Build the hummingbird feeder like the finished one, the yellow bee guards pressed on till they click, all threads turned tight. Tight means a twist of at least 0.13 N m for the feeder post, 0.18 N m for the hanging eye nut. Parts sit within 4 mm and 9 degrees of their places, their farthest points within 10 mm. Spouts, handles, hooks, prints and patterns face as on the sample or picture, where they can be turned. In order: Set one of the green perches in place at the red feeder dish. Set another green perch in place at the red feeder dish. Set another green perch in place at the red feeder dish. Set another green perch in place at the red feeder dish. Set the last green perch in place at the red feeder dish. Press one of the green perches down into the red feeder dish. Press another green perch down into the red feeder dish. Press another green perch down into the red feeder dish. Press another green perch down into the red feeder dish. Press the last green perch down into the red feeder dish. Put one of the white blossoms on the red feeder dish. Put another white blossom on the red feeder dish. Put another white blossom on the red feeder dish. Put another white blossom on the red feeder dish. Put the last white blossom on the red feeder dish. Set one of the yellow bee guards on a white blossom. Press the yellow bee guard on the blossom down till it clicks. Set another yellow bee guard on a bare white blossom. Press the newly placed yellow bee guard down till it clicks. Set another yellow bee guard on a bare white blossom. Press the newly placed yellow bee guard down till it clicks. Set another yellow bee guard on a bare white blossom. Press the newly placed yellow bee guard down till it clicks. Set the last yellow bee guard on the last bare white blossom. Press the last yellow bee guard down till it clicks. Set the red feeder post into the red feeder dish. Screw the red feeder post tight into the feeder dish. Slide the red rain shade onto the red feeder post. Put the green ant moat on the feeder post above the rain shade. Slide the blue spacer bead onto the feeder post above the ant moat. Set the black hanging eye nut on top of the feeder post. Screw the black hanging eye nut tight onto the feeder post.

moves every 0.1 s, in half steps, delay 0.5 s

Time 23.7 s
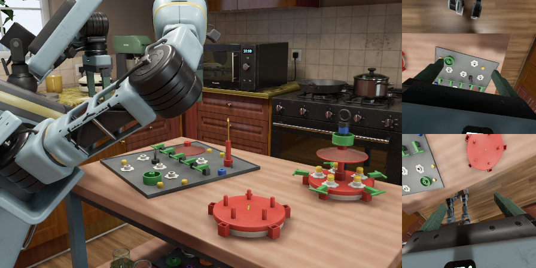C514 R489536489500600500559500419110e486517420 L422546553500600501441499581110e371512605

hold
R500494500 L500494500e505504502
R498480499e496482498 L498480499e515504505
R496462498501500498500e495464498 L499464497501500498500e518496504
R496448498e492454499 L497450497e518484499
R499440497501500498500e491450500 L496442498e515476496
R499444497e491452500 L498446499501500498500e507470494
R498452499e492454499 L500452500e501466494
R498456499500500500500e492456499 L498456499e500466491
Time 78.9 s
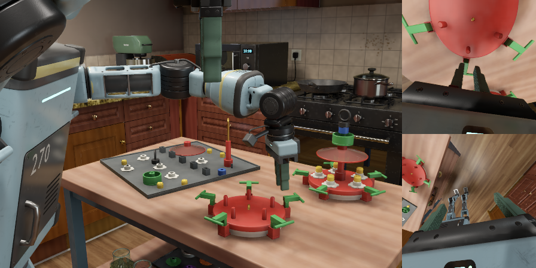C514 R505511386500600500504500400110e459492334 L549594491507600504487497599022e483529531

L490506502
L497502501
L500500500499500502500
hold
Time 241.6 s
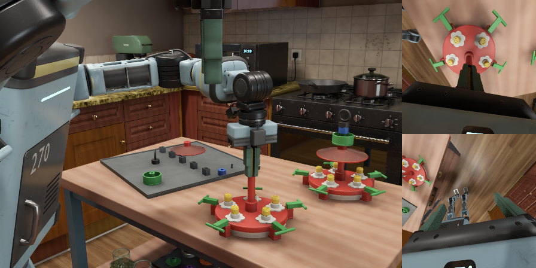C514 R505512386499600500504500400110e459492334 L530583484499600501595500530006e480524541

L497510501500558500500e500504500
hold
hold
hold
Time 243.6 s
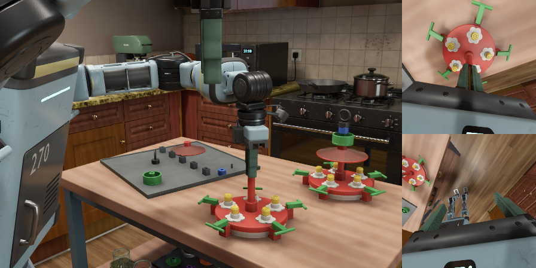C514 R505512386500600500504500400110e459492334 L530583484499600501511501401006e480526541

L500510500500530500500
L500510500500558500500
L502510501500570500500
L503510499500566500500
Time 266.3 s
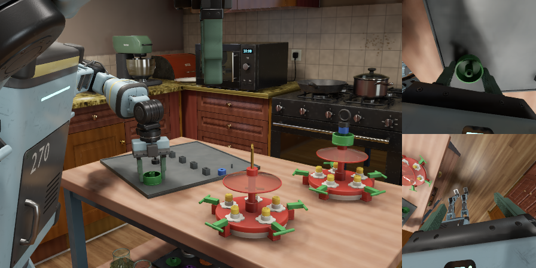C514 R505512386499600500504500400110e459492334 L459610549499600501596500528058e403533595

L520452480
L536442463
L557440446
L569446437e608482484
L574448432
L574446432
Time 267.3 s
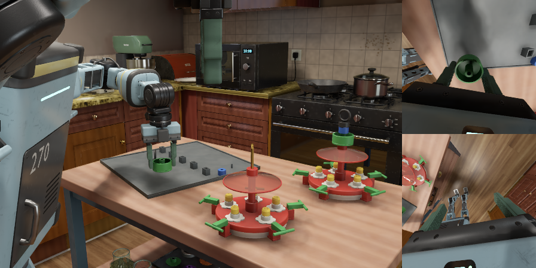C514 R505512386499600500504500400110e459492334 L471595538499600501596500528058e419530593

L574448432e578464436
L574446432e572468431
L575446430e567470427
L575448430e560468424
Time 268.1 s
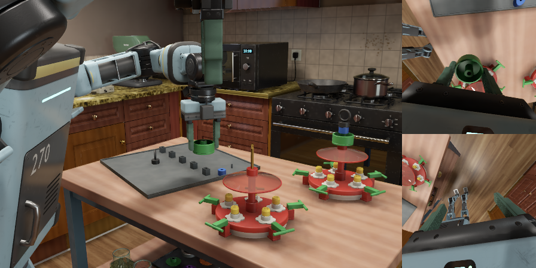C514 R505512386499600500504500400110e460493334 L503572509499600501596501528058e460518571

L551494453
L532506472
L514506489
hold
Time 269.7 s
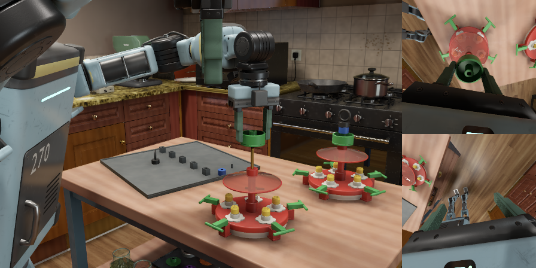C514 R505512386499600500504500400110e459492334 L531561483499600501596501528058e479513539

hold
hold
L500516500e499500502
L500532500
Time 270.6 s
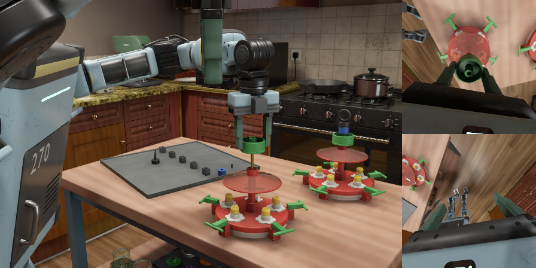C514 R505512386499600500504500400110e459492334 L531566483499600501596500528058e479514539

L500508500
hold
hold
hold
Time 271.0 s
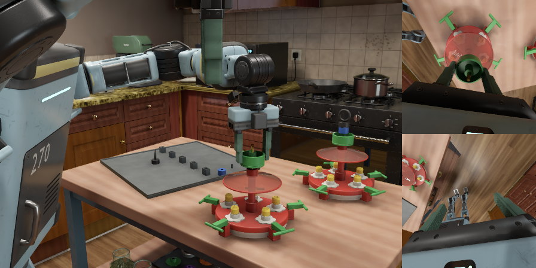C514 R505512386499600500504500400110e459493334 L531574483499600501596501528058e480519540

hold
L500502500500500500510
hold
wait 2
L500492500
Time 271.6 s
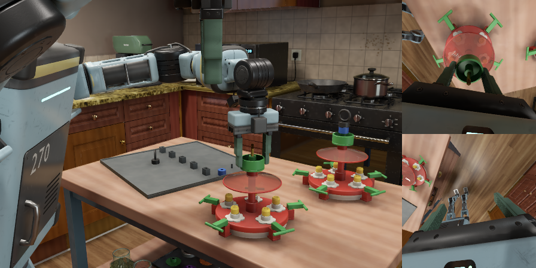C514 R505512386499600500504500400110e459493334 L531576483499600501596501528058e480520540

L500480500
L497472512
L494470533
L490484557e477488547
L485508579e470498563
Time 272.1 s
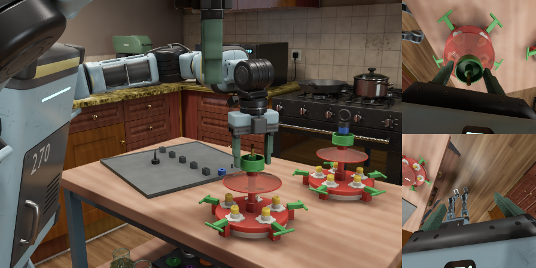C514 R505512386499600500504500400110e459493334 L531576483499600501596501528068e480520540

L483530593e463512573
L483540598
L484542596500500500473
L482544595
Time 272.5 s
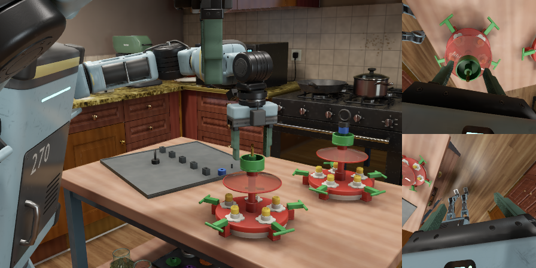C514 R505512386499600500504500400110e459493334 L530571486499600501596500528068e479518543

L482544595
L482544595e452516555
L481544597
L481542597
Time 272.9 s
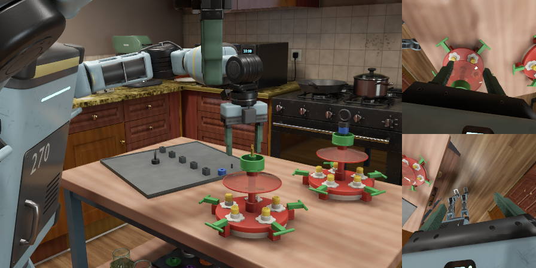C514 R505512386499600500504500400110e459493334 L526576505499600501596500528068e471519557

L482542595
L484544596
L483542593
L484540591e460510526
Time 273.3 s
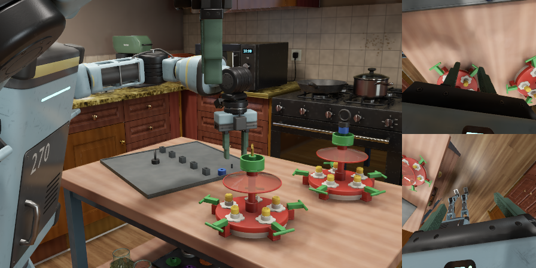C514 R505512386499600500504500400110e459493334 L523585525499600501596500528041e461524570

L486534577e470506519
L491524555e479504513
L495516531
L500504511
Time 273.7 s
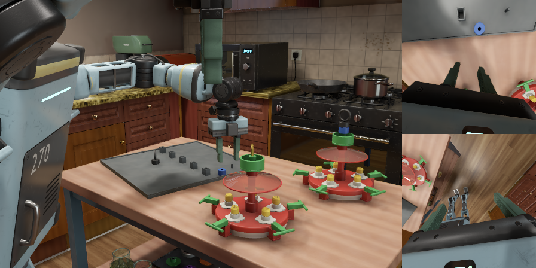C514 R505512386500600500504500400110e459493334 L518595546499600500596501528041e451529579

L499500502
hold
hold
L500520500
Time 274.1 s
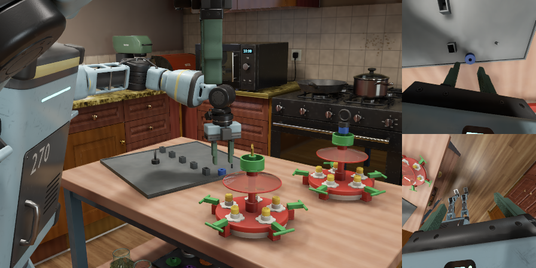C514 R505512386499600500504500400110e460493334 L515602562499600500596501528041e444531584

L500538500
L498540499
L501526498
L500516500
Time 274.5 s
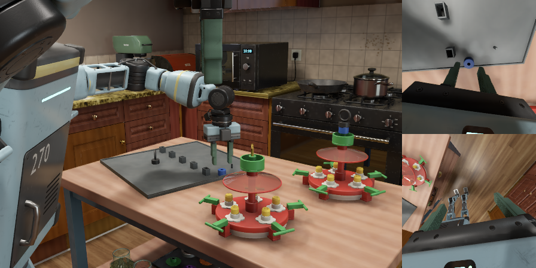C514 R505512386500600500504500400110e459493334 L515603564499600500596501528041e444531584

L500510500
hold
hold
L500500500500500500460
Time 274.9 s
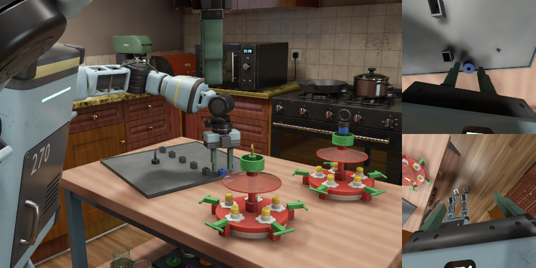C514 R505512386499600500504500400110e460493334 L515609564499600500596501528041e444533584

hold
hold
hold
hold
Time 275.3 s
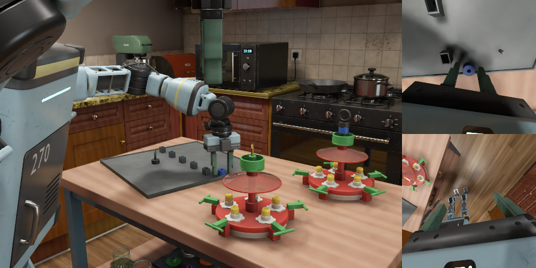C514 R505512386499600500504500400110e460493334 L515611564499600500596501528041e445534583

hold
L501486498
L501470494
L504452476
L509440454
L514438429
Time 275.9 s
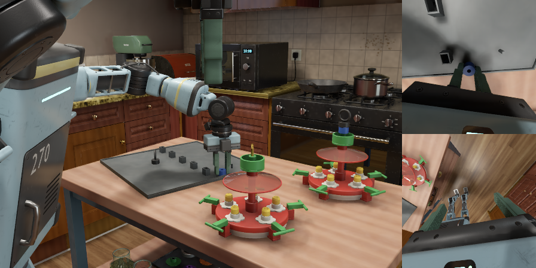C514 R505512386499600500504500400110e460493334 L515611564499600500596501528025e445534583

L516442413e537474475
L518446405e544472469
L518444405e546474466
L516446404e548478460
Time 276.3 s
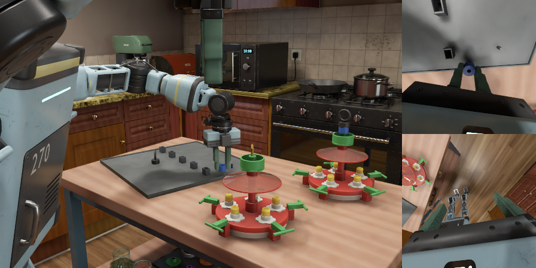C514 R505512386499600500504500400110e460493334 L515605562499600500596501528025e445533584

L518442405e545474457
L518444405e548474451
L518446405e548474447
L518446405e545474443
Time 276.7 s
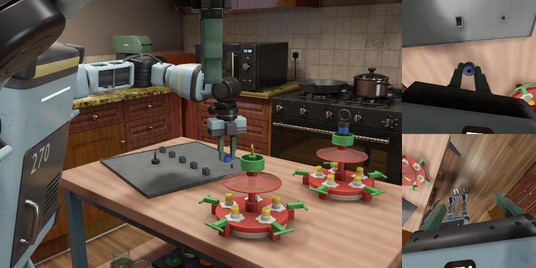C514 R505512386500600500504500400110e459492334 L519592545500600501596500528025e452527579

L517444407e543470438
L518444405
L518446405
L517452407
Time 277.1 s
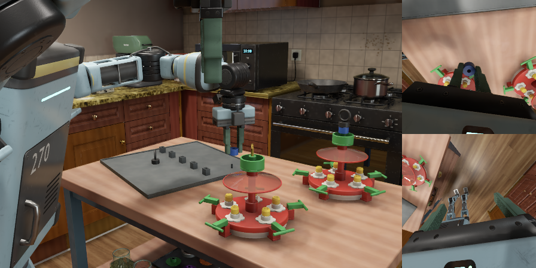C514 R505512386500600500504500400110e459492334 L523580524499600501596500528025e462522569

L516460413
L512476433e521482442
L509492456
L504500480
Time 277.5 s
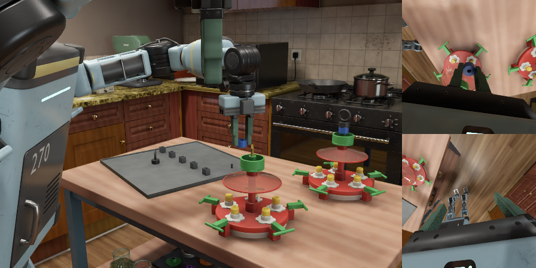C514 R505512386499600500504500400110e459492334 L527568504499600501596500528025e472516556

hold
hold
hold
L500504500
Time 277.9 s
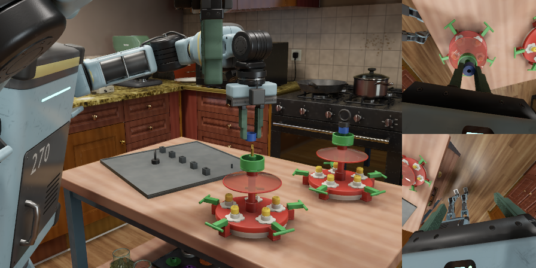C514 R505512386499600500504500400110e459493334 L530560486499600501596501528025e478512541

L500508500
L501510503
L501512503
L500516500
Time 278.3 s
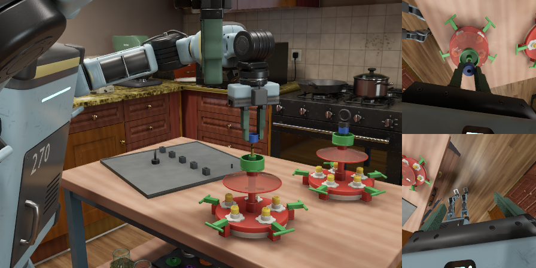C514 R505512386499600500504500400110e459493334 L530560483499600501596500528025e479511539

L500518500
L500516500
L500514500
hold
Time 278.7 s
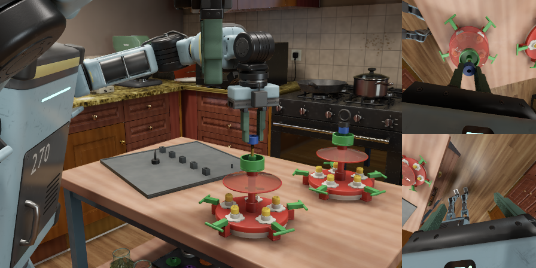C514 R505512386499600500504500400110e459493334 L531561483499600501596500528025e479512539

hold
hold
L500508500
L500516500
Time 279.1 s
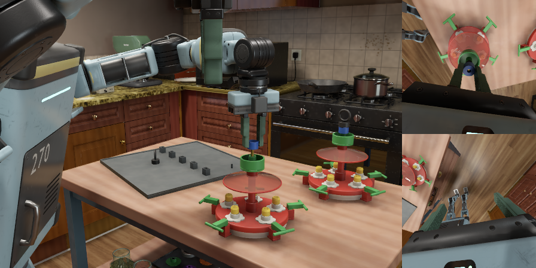C514 R505512386499600500504500400110e459493334 L531565483499600501596500528025e479514539

L500518500
L500512500
L500506500
L500504500
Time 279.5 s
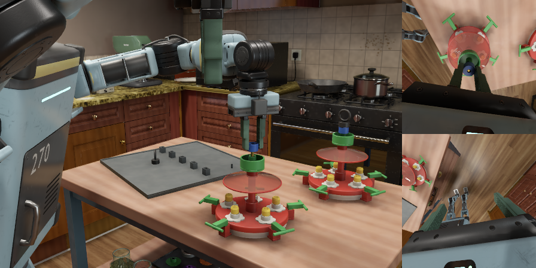C514 R505512386499600500504500400110e459493334 L531566483499600501596500528025e479514539

hold
hold
L500502500500500500510
hold
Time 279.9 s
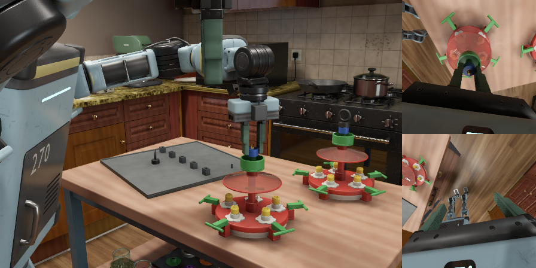C514 R505512386499600500504500400110e459493334 L531569483499600501596500528025e480516540

hold
hold
L500492500
L499480502
L493472512500498500500
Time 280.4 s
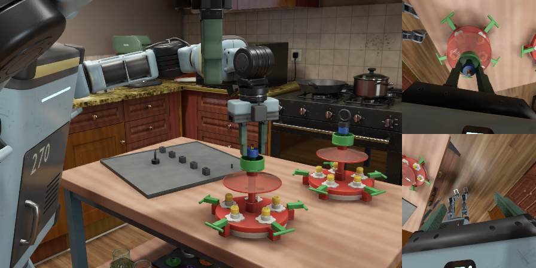C514 R505512386499600500504500400110e459493334 L531569483499600501596500528035e480516540

L479470532500496500500
L463482554500494500500e472486558
L452500573499492502500e458494580
L445518585499490502500e450508589
